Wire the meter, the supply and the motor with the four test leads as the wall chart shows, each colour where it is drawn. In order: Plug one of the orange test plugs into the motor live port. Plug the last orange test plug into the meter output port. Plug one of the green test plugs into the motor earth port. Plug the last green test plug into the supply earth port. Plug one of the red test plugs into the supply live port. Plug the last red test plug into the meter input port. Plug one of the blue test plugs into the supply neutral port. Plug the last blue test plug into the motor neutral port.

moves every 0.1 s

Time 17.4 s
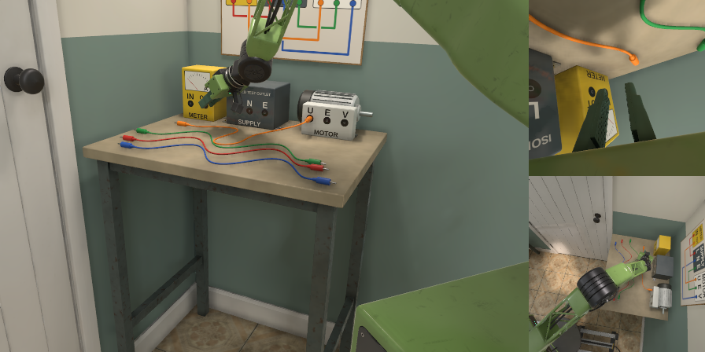C521 R453569573437561548439500421024e526450464

R471508505500484499500
R476507504500487499500
R484505502500491500500
R492501501
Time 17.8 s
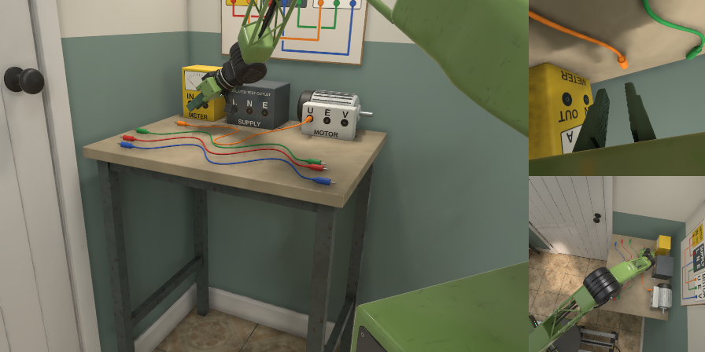C521 R444572574430561537454500411024e524460469

R498500501500499500500
R500500500
hold
hold
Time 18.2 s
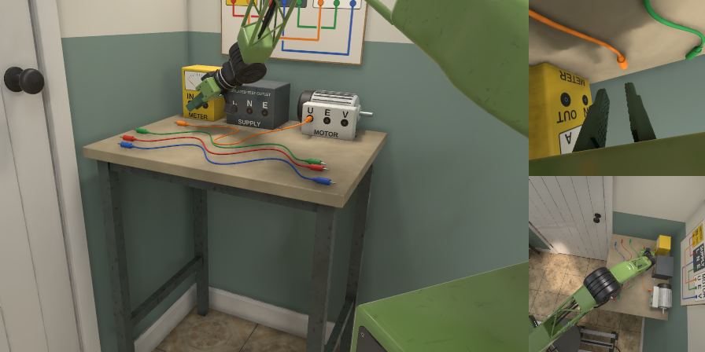C521 R444572574430561537454500411024e524460469

R494505500499499499500
R487512499498497497500
R482520498498496496500
R482523499499497496500
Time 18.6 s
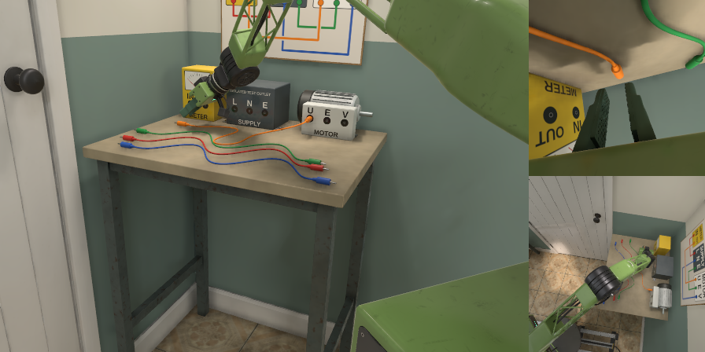C521 R438578574431565532457500409024e520465470

R487522499499498497500
R494518499
R500508500
R500504500
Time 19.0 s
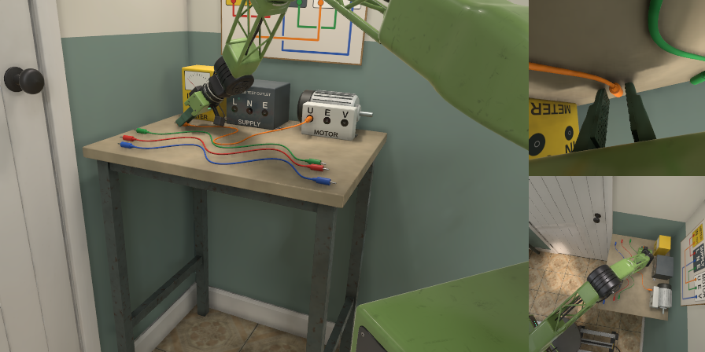C521 R436584574432567531459500409024e517471472

R500501500
R500500500500500500476
hold
hold
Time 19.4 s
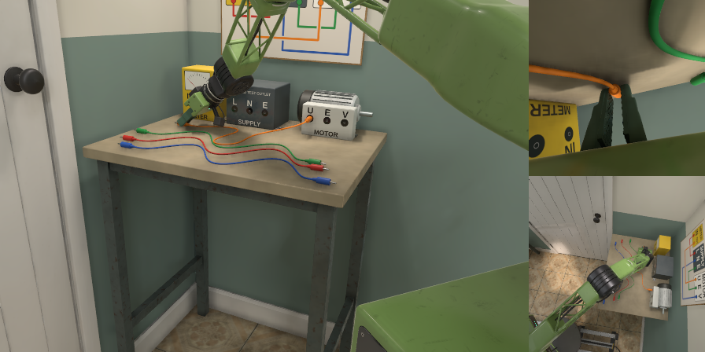C521 R436584574432567531459500409013e517472472

hold
hold
hold
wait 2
R500491500
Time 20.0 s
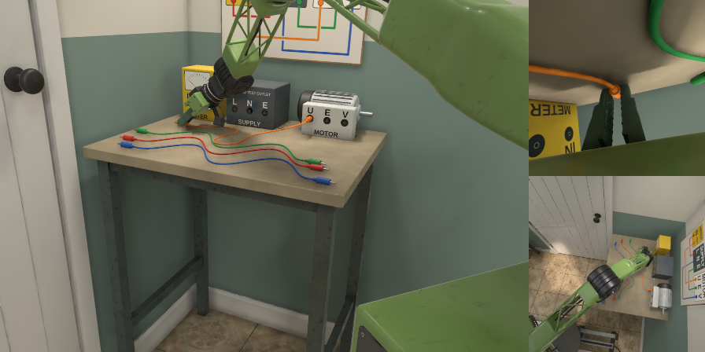C521 R436584574432567531459500409012e517471472

R500482500500501500500
R502476502501507501500
R503477504501513502500
R504479505501517502500
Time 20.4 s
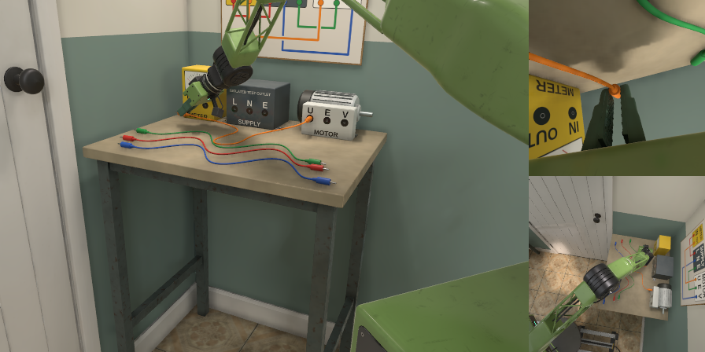C521 R436577575434566536452500412012e517464468

R505484506502518502500
R504490505502516502500
R504493504501514501500
R504493504501513501500
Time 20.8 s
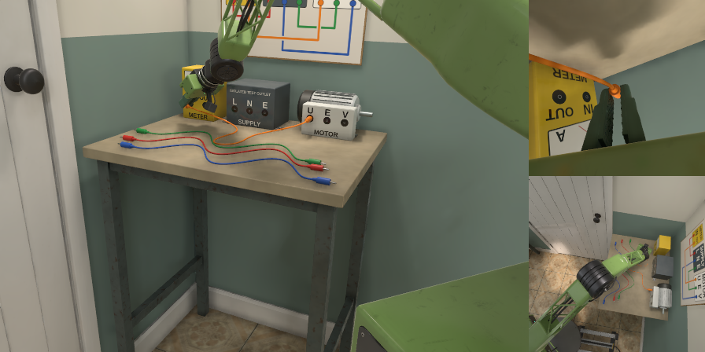C521 R438570577444563554431500428012e515457463

R503494502501510501500
R502496502501508500500
R502497503501507500500
R502496502500507500500
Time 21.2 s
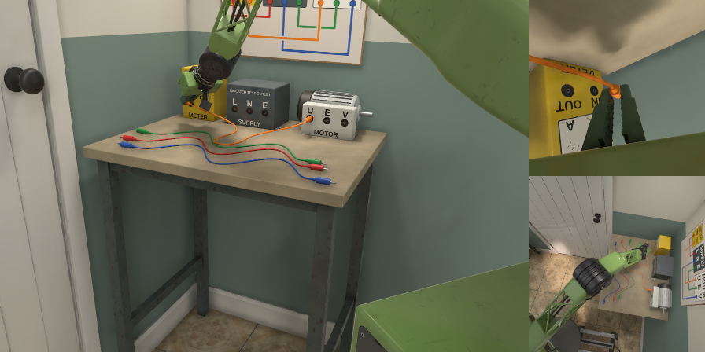C521 R440568578451561562422500438012e513455461

R502497502500507500500
R502497502501507500500
R502498502501506500500
R502498502500506500500
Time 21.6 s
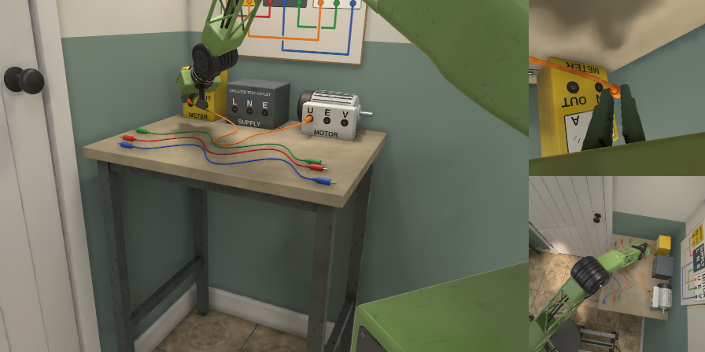C521 R441567579457561567416500446012e511454459

R502498502500506500500
R502497501500506500500
R502497501500506500500
R502498501500505500500
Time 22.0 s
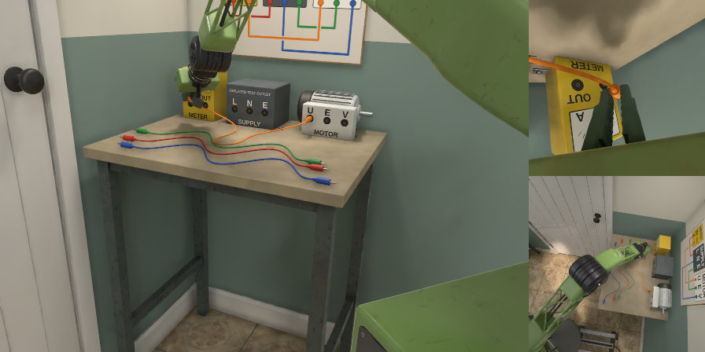C521 R441566579463561570412500453012e509453458

R502499502500506500500
R502498502500506500500
R502498501500507500500
R503498501500507500500
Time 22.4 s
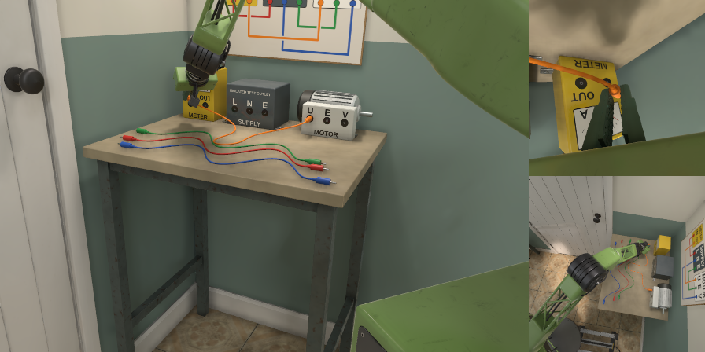C521 R442565580469561573408500461012e507453457

R503499501500507500500
R503499502500507500500
R503498502500508500500
R504498502500510500500
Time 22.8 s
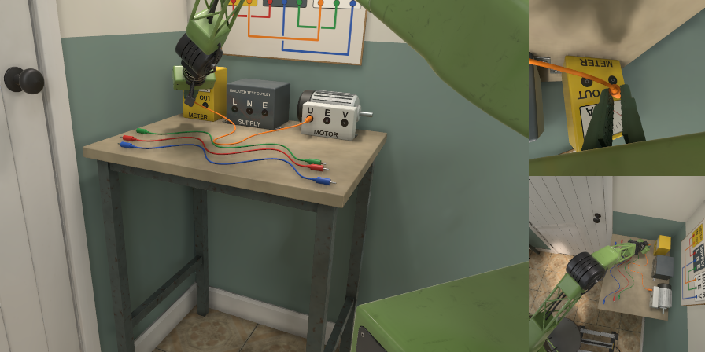C521 R444565581477561576404500472012e505454456

R504498502500512500500
R505499502500514499500
R506499502499517499500
R507499503498519500500
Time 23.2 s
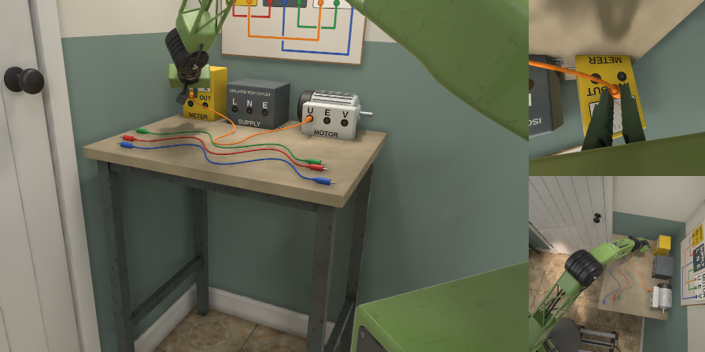C521 R446564582494562578400500492012e501456454

R507500503498519500500
R507501502498519500500
R506501502498519500500
R506502502498518500500
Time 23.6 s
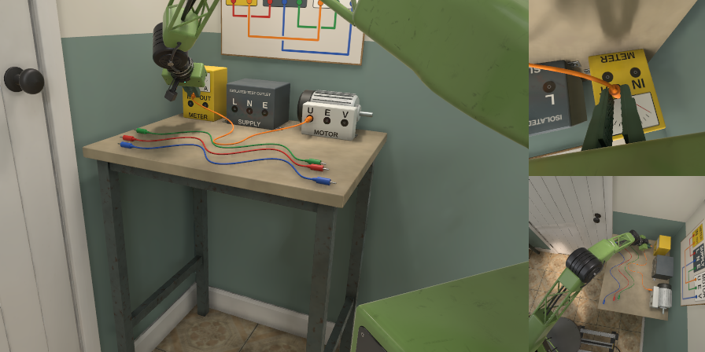C521 R449564582515565575402499520012e495462454

R506503502498517500500
R504501501498513500500
R502502500499509500500
hold
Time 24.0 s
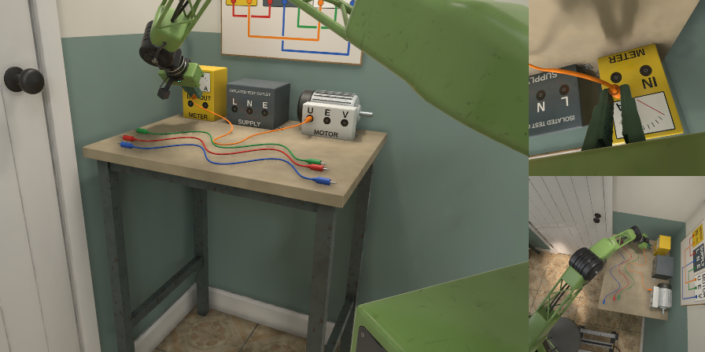C521 R451565583528567569407500538012e492470456

R501500500500501500500
hold
hold
R500509501
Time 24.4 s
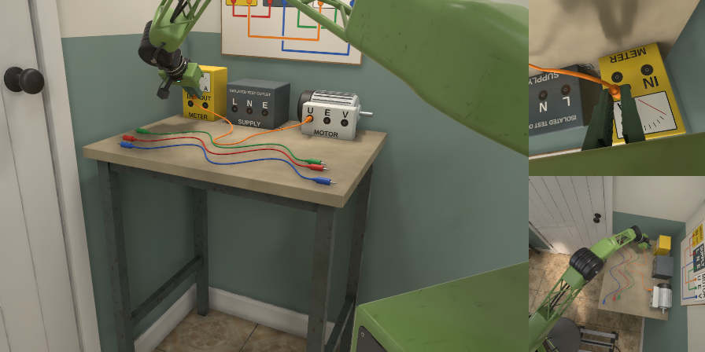C521 R451565583530567568408500540012e492470456

R501517502
R502522505
R503519506
R503512508
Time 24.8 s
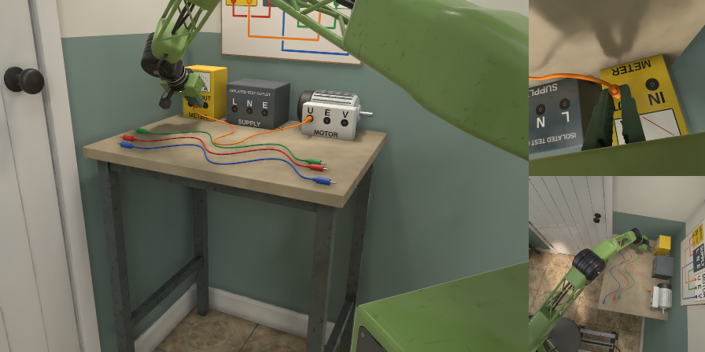C521 R452573585530567568408500540012e491475458

R503504508
R503500507
R503499506
R503500507
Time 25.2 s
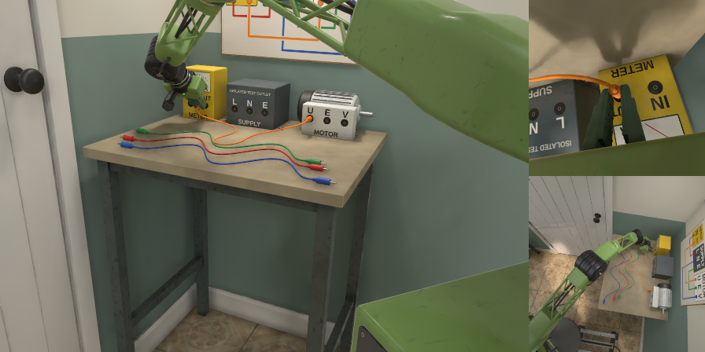C521 R453574587530567568408500540012e492478460

R503500508
R503500510
R504500510
R504500511501500500500
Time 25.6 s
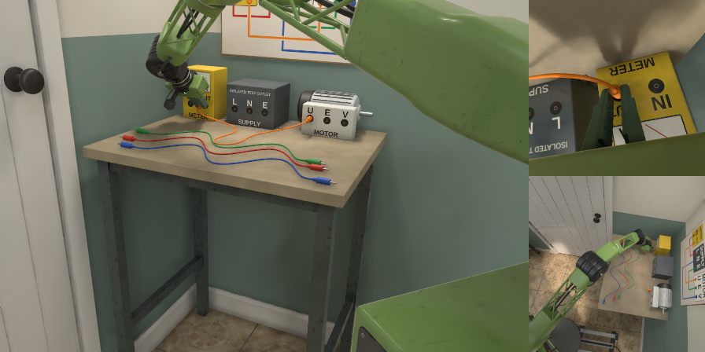C521 R454574589530567567409500541012e493480461

R504500512
R503500509
hold
hold
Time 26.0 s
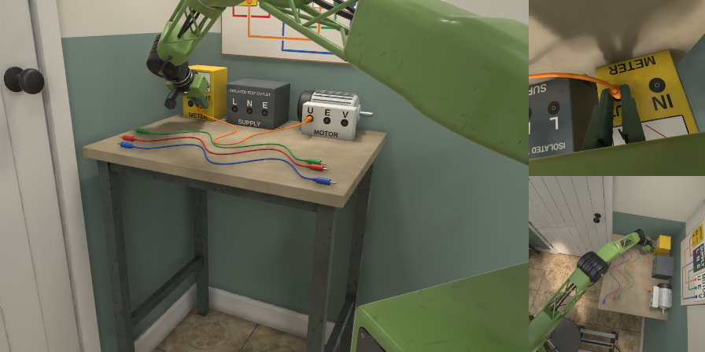C521 R454574590530568567409500541012e493481462

R500500503
R499500499
R499500499
hold
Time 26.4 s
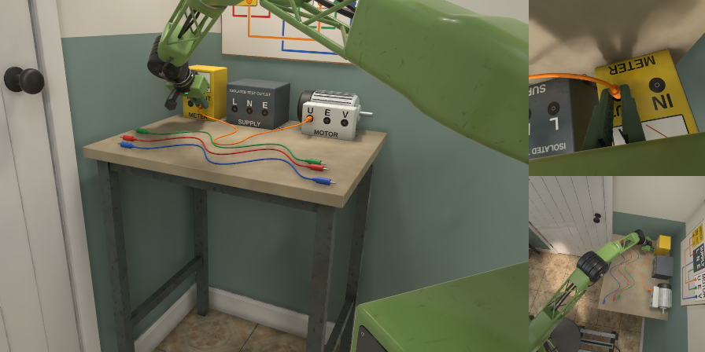C521 R454574590530567568408500540012e493480462

R501500500
hold
R501500500500500500512
hold
hold
